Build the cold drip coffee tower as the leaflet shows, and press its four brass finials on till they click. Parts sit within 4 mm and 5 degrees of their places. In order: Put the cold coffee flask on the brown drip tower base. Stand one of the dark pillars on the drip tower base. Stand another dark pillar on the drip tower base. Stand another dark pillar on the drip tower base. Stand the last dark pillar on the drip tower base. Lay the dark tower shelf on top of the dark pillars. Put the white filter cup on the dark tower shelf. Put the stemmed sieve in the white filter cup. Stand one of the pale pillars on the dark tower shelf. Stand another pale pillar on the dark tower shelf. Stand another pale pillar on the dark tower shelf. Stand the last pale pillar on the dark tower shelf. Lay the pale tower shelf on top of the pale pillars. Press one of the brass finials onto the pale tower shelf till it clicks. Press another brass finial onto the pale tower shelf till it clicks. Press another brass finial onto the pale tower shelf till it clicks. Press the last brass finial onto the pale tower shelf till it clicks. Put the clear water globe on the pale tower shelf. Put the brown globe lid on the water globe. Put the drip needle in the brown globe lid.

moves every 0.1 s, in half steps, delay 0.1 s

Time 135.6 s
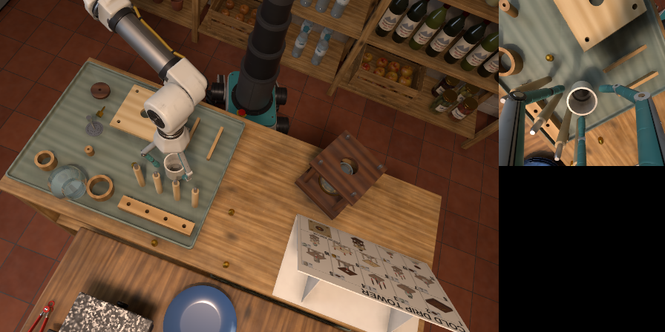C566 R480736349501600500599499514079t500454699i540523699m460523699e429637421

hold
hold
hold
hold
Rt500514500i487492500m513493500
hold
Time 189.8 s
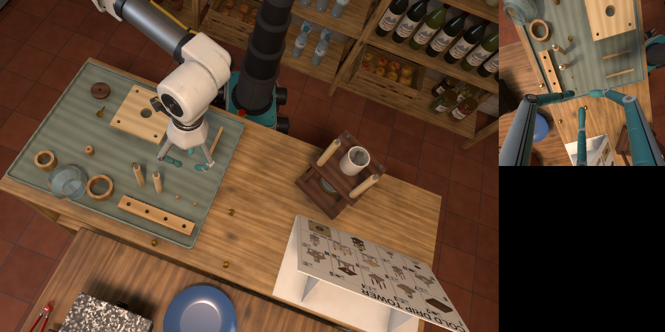C566 R485704337501600500590499543035t500477700i521512700m479512700e433626414

R406546491
R436548495
R466536499
hold
hold
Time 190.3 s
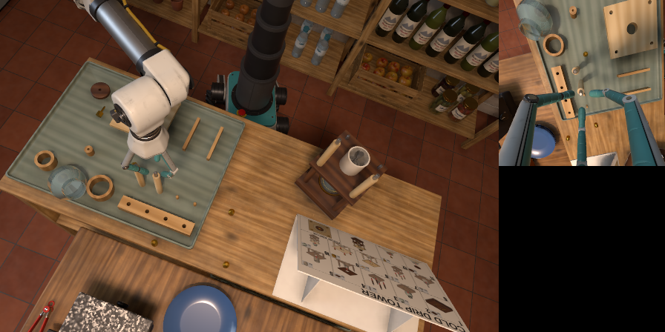C566 R469714335500600500589500546035t500477700i521512700m479512700e430628418

hold
hold
R504512501
R506528500
R506546500
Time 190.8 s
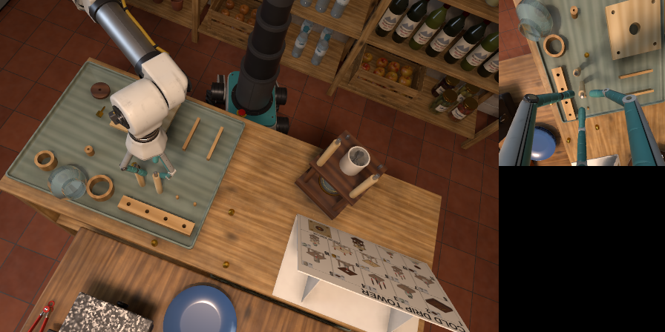C566 R469716335500600500589500546035t500477700i521512700m479512700e431629418

R504558501
R502558501
R503552503
R503534503
hold
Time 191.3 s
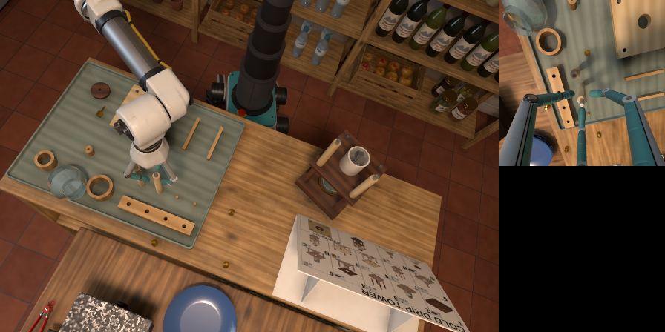C566 R469727335500600500589500546035t500477700i521512700m479512700e432634417

hold
hold
hold
Rt500510500i490494500m509494500
hold
Ri493496499
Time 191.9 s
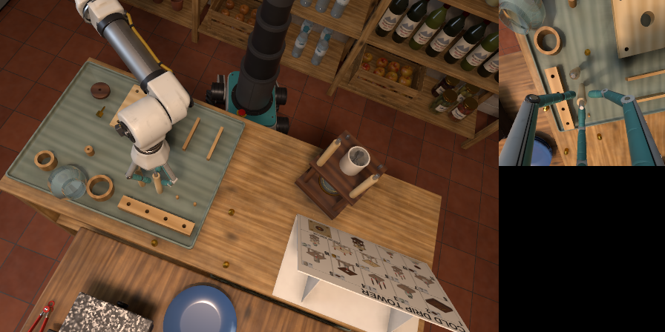C566 R469728335500600500589500546019t500485700i513508700m486508700e432634417

hold
Rt500502499i498499499m503499499
Rt500504499i496498499m505499498
Rt500504498i495497498m506498497
Rt500505498i494496498m507497497
Ri493496498m507496497
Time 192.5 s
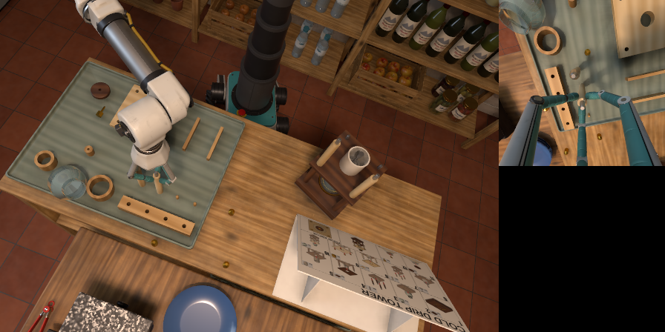C566 R469728335500600500589500546015t500487700i513507700m488508700e432634417

Ri492495498m507495498
hold
hold
R502484501
R502472501
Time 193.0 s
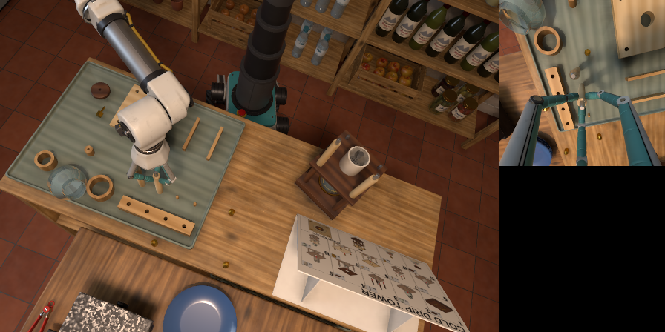C566 R469728335500600500589500546015t500487699i512507700m488507700e432634417

R502462501
R501458504
R501456504
R501454502
R501450502e496480501
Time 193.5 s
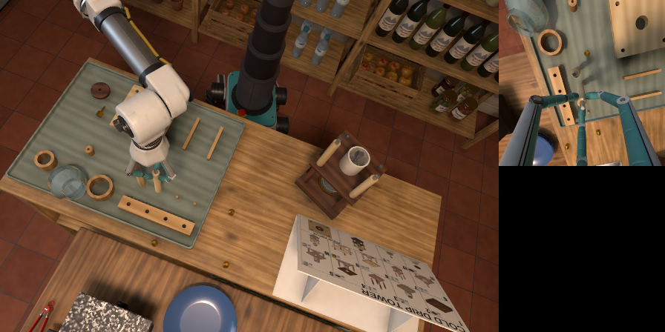C566 R469721335500600500589500546015t500487699i512507700m488507700e431631418

R502450501e498476499
R503462503
R503478503
hold
hold
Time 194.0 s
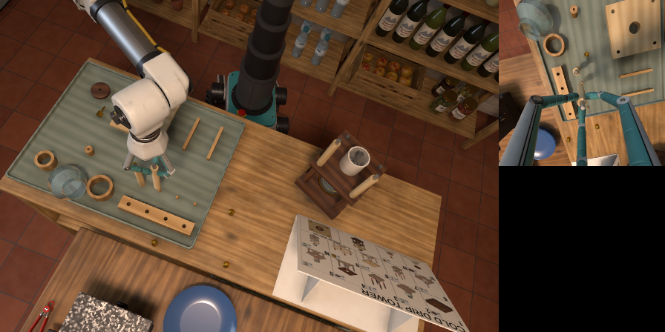C566 R469714335500600500589500545015t500487699i512507700m488507700e430628418

hold
B500500503
B500500513
B500500528
B499500543
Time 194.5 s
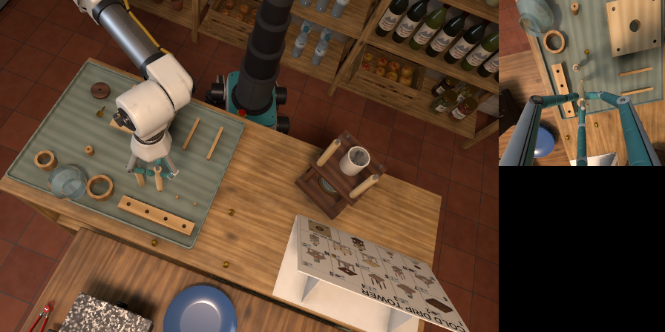C566 R473714333500600500588500548015t500487699i512507700m488507700e431628416

B499501555
B499501565
B500501572
B500500576
B499500576
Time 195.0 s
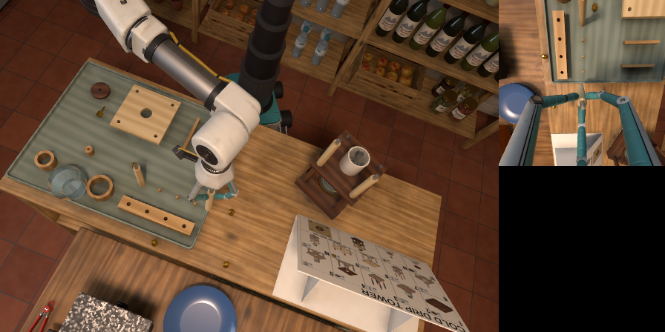C566 R510714320500600500575500566014t500487699i512507700m488507700e449628393

B499500572
B499500565
B500500556
B500501544
B500501530
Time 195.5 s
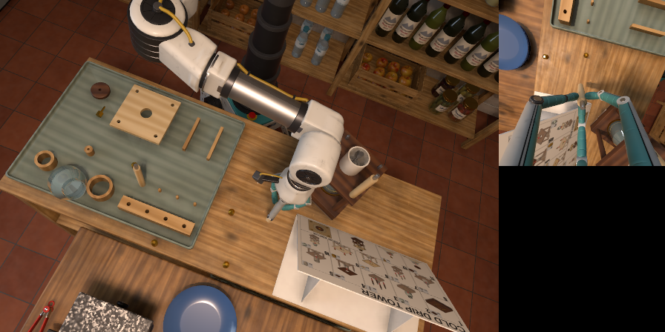C566 R550714315500600500558500582014t500487699i512507700m488507700e475628371

B500500515
hold
hold
hold
hold
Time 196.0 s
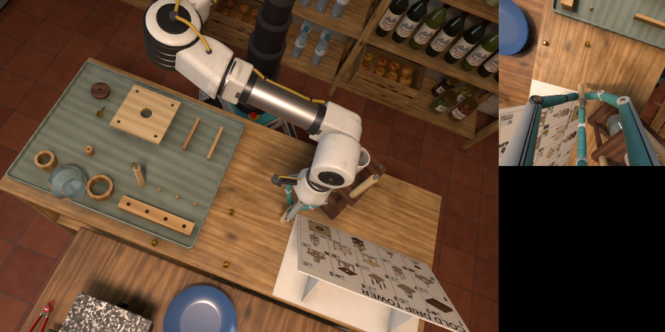C566 R557714314500600500554500584014t500487699i512507700m488507700e482628367

hold
R501474504
R501448504
R501410502
R501384504
R501364504
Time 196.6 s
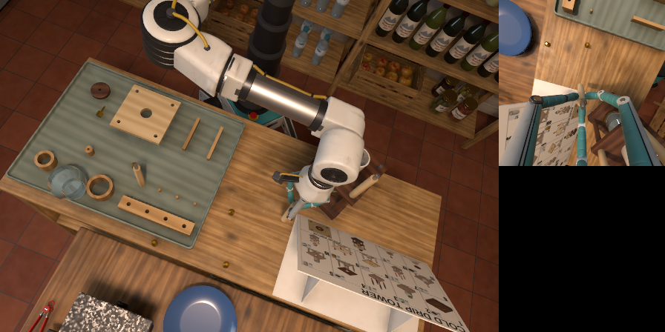C566 R557706315500600500554500584014t500487699i512507700m488507700e481625367

R501352504e501444498
R499348504
R499344504
R501344504
R505346505
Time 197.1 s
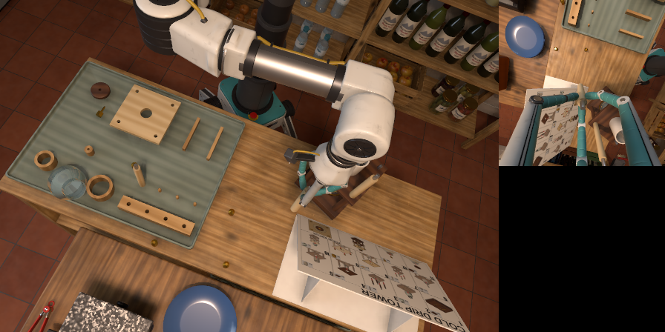C566 R557677314500600500554500584014t500487699i512507700m488507700e482614367

R523358514501502502500e532442497
R543372525501508502500
R562404536502522499500e550446494
R579434544502536499500e553448495
R591464551502546499500e555454497
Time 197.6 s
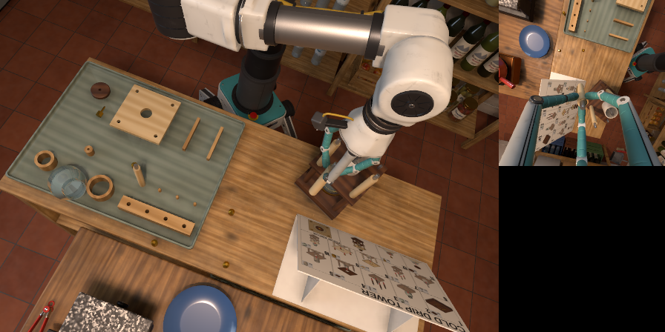C566 R564652318500600500560500580014t500487699i512507700m488507700e490603366

R603480556502550499500
R613490561502552499500
R621494565502552499500
R623496567502552499500
R624498569503552497500e585486499
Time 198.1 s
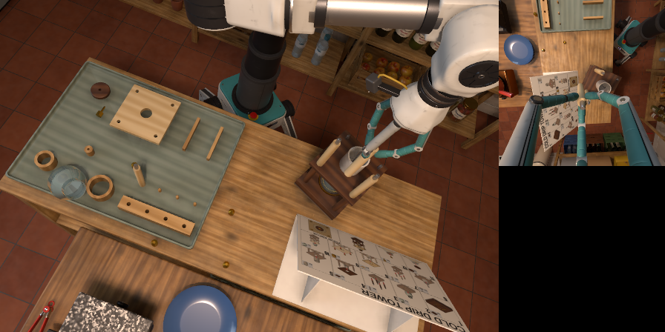C566 R582649327500600501581499558014t500487699i512507700m488507700e501598365

R624498569503552497500e586484503
R621500567503552497500
R614512565501552498500
R604532558501550498500
R584566547501540498500
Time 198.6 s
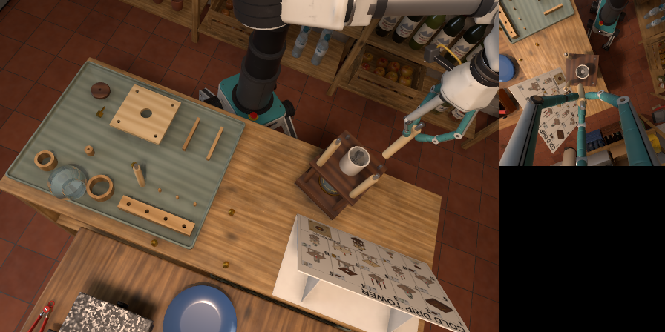C566 R609650341502600503597497523014t500487699i512507700m488507700e523595365

R564596536501526498500e541540497
R540620524500514500500
R521628515
R507614510e497572488
R502592506499500498500e491562490
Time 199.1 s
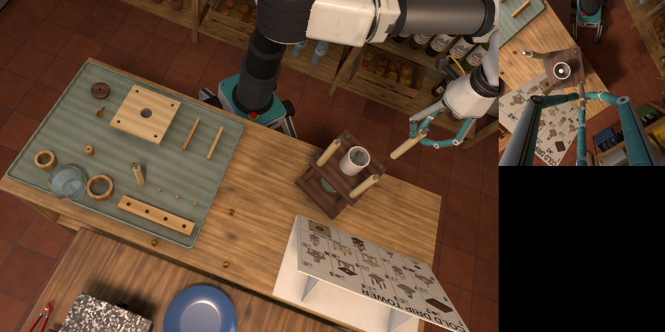C566 R620668346502600503600497507014t500487699i512507700m488507700e528602365

R501558504
hold
hold
hold
hold
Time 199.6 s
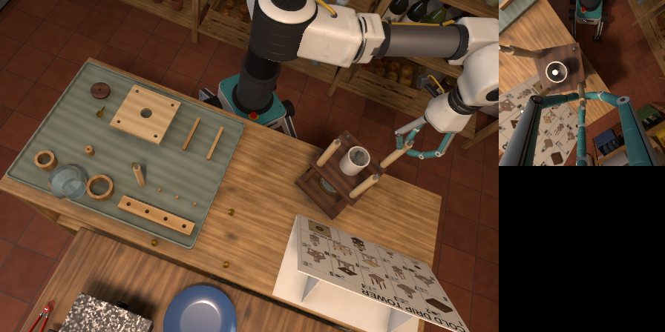C566 R620680346503600503600497507014t500487699i512507700m488507700e527610363

hold
R500502506
R500506506
R500508506
R500510506
R500510506
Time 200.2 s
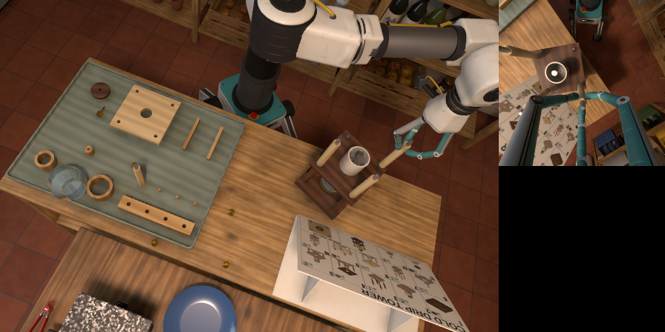C566 R620682347503600503600497508014t500487699i512507700m488507700e527611363

R501512504
R501514504
R501518502
R501520504
R501518504
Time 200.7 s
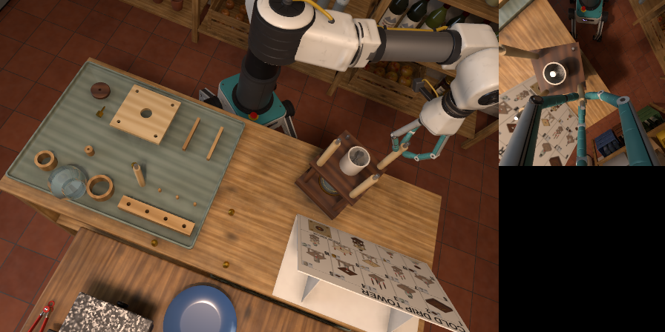C566 R620685347503600503600497508014t500487699i512507700m488507700e527613363

R501512504
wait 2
Rt500500501i500500499m501500500
R501498502t500500501i499500500m501500500
Rt500500499i501500500m499500500
Rt500499499i501500500m499500500
Rt500498499i501501500m498501500
Rt500498500i502501500m498501500
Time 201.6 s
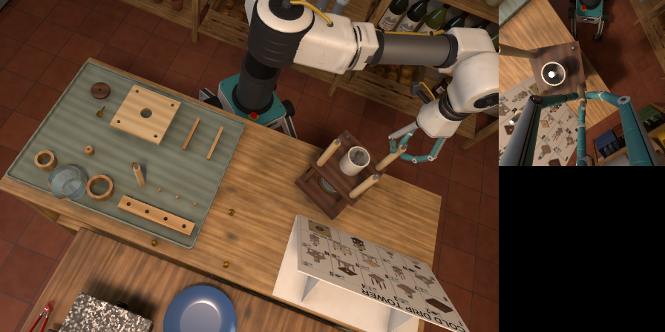C566 R620687347503600503600497507018t500484699i514507700m486508700e527613363

Rt500495500i505503500m495503500
Rt500494501i506504500m495503500
Rt500495500
hold
R501494504t500498500m499501500
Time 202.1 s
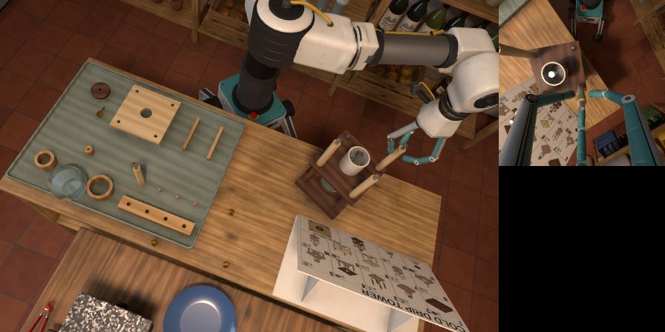C566 R620687347503600503600497508032t500478699i520511700m481511700e527613363

R499476504i501500499
R499454502m499501499
R499430502
R496416501e501456504
R485402500
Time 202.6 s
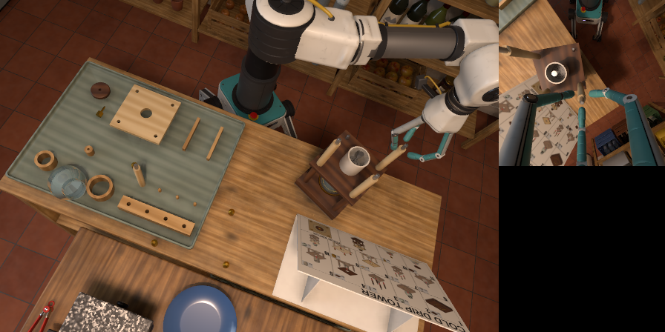C566 R619678347503600503600496507035t500476700i521512699m480512699e527609363

R468398499
R431418499
R393448497
R367488494501498502500
R355512494e363514500
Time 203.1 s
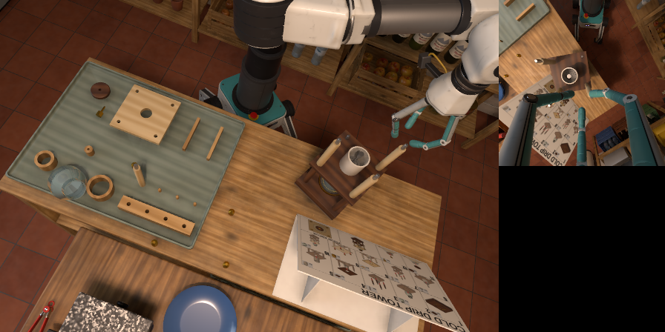C566 R605665346504600502600496508035t500476700i521512699m480512699e513603363

R355530496499498502500e365516507
R356536497
R356538499
R356538497
R358538497501498502500
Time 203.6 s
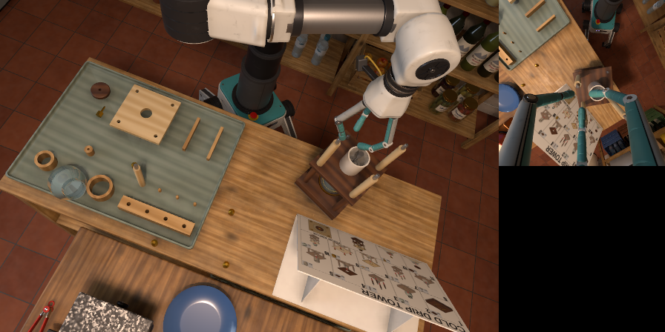C566 R576672344503600501600497509035t500476700i521512699m480512699e485608366

R358538497
R358538497e377526552
R356538497e382522559
R356538497499498502500
R356538497
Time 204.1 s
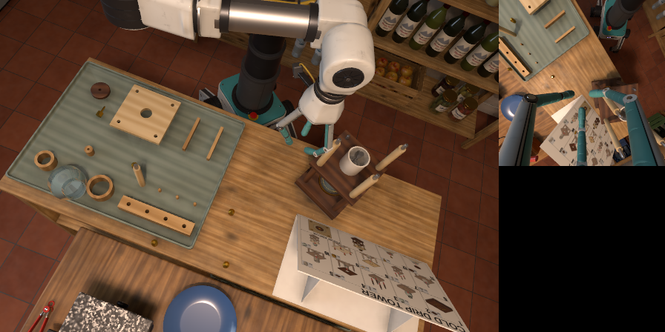C566 R547680343503600501600497509035t500476700i521512699m480512699e461613377

R356538497
R356538497
R356538497499500502500
R357538495
R358538497499498504500
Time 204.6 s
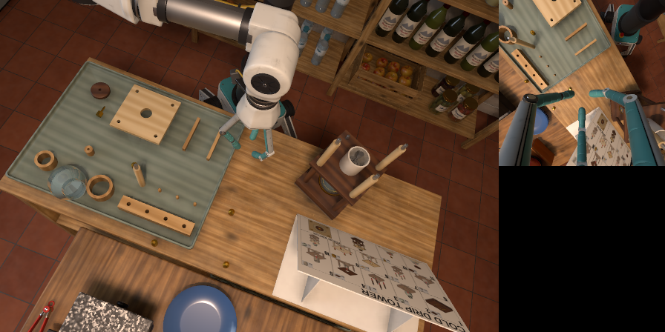C566 R518688342502600501599498510035t500476700i521512699m480512699e441618393

R357538495
R356538497
R355536496
R356536497
R355536496499498502500
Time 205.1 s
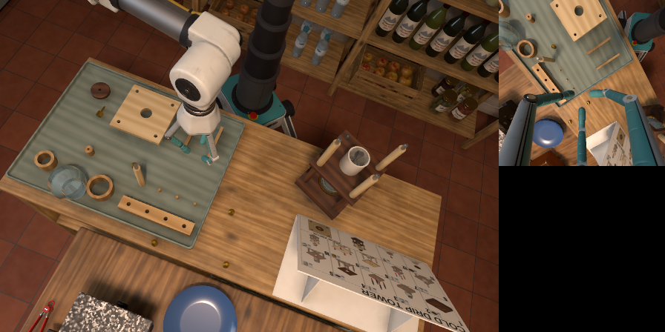C566 R493695341501600501599499511035t500476700i521512699m480512699e431619407

R355538496
R357540495
R366548497
R383558498
R417564501
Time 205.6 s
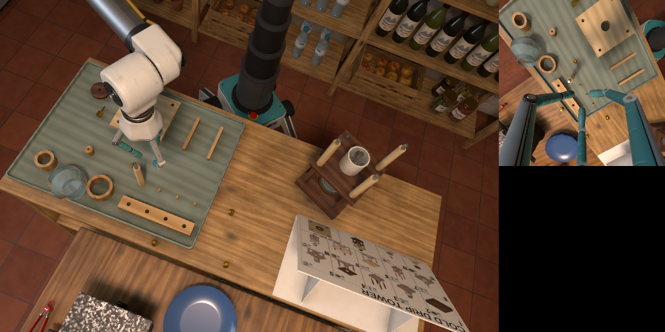C566 R464704340500600501599499512035t500476700i521512699m480512699e423618420

R449562502
R478544502
R492524502
R499508502498500501500
hold
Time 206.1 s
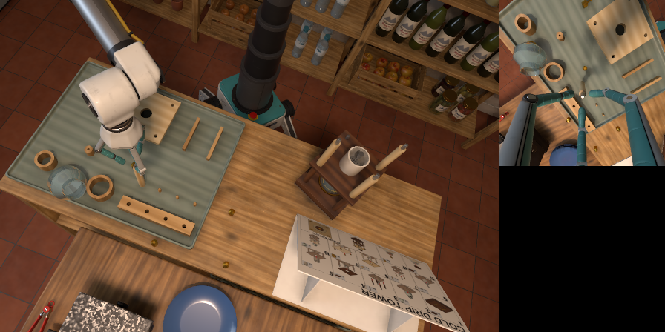C566 R455714340500600501599500512035t500476700i521512699m480512699e422617423

hold
hold
hold
R503496503
R504496501
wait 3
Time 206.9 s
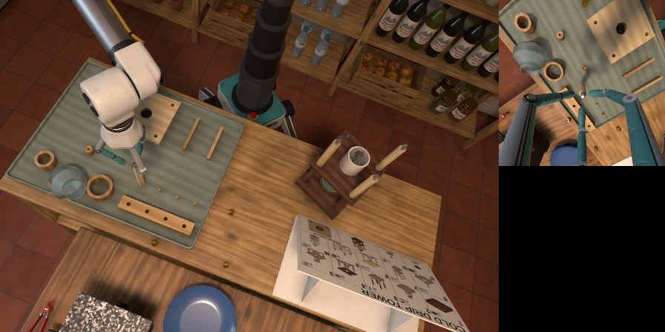C566 R456714339500600500599500512035t500476700i521512699m480512699e423617423

hold
R503512503
R505528503
R505548505
R503558503
R501558504
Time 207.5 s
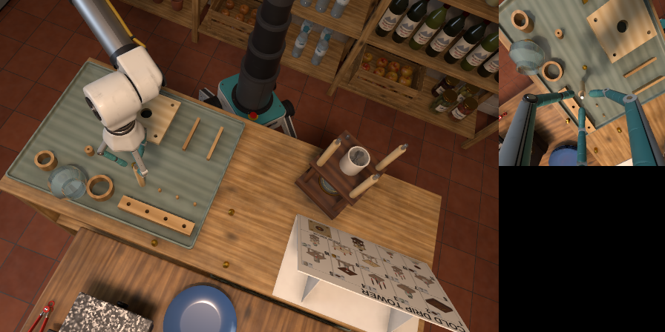C566 R456718339500600500599500512035t500476700i521512699m480512699e423617421

R501550502
R501534504
hold
hold
hold
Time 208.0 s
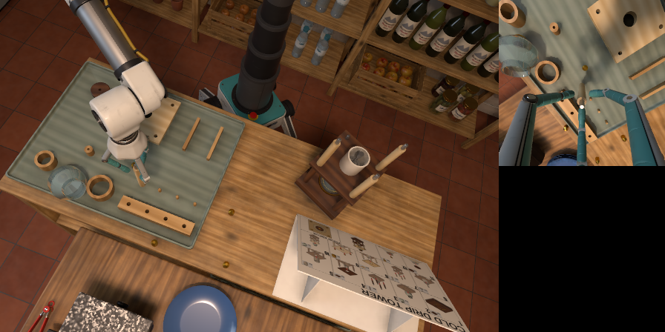C566 R456727339500600500599500512035t500476700i521512699m480512699e424618419

hold
Rt500511500i490495500m509495500
hold
Rt500508500
Ri498499500
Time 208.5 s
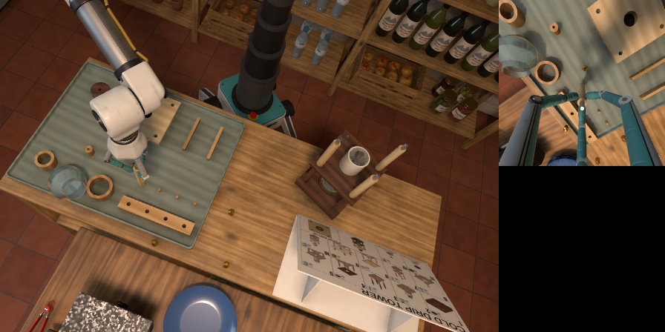C566 R456727339500600500599500512017t500486700i513507700m487508699e424618419

Rt500502499i497498500m504497500
Rt500503499i496497500m506496500
Ri494497499m507495500
Rt500504499i493496498m508495499
Rt500505498i492497497m508496497
Rt500506498i491497496m508496496
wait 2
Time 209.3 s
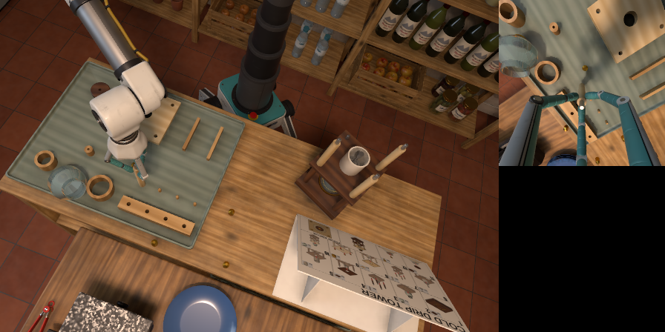C566 R456727339500600500599500512015t500486699i512507700m488506701e424618419

hold
R501486504
R501474504
R501464502
R501458504
R502456501
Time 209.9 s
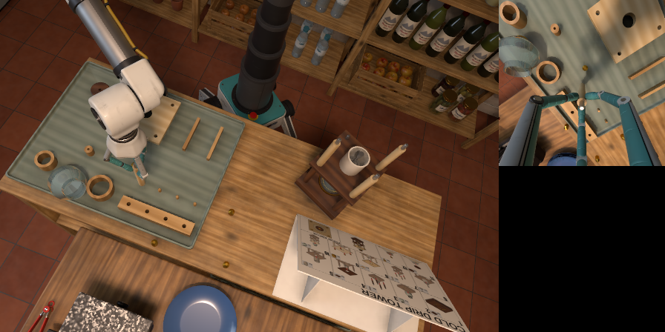C566 R456724339500600500599500512015t500486699i512507699m488507700e424617420

R503454503
R502450501
R501450502
R501462502
hold
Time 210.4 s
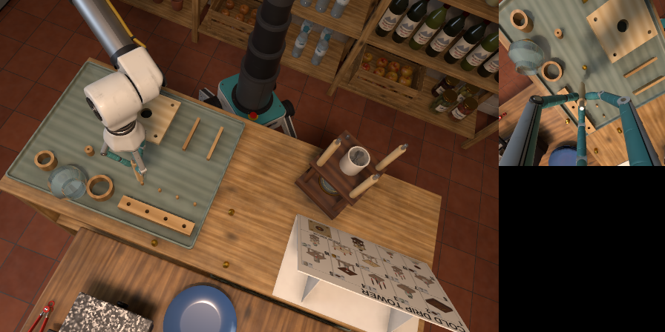C566 R456715339500600500599500512015t500486699i512507699m488507700e423617422

hold
hold
hold
R514480506e499510498
R532464510
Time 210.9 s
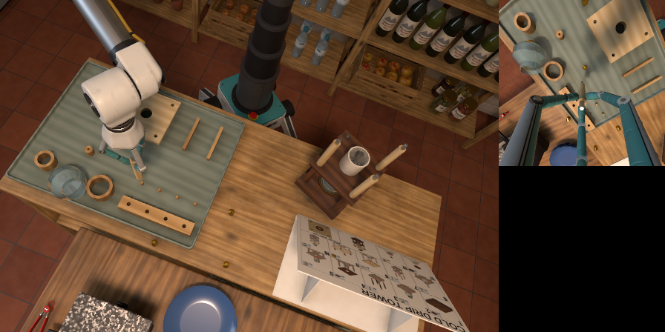C566 R456714339500600500599500512015t500486699i512507699m488507700e423617422

R565454517
R594456523
R622460528
R636464532
R643464534500502500500
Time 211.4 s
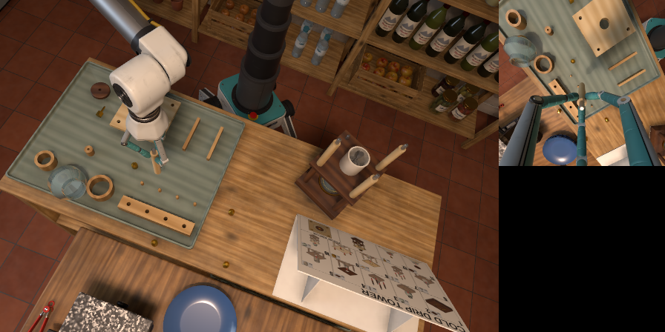C566 R472706342500600500599500512015t500486699i512507699m488507700e423617421

R645464534
R647462533
R647464533
R647464533499502498500
R645464536
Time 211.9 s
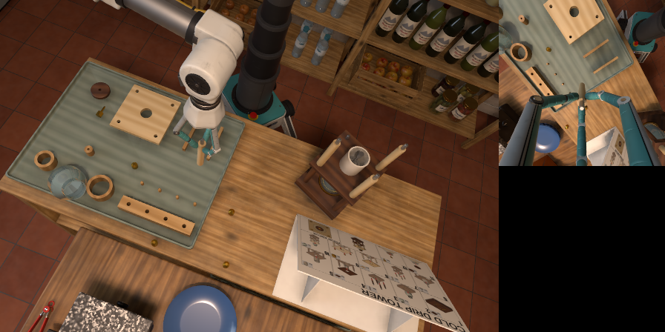C566 R500700348499600499599501511015t500486699i512507699m488507700e429618409

R645462536
R645462536
R645462534e579500413
R645464534500502500500e588496415
R645462534e595492417
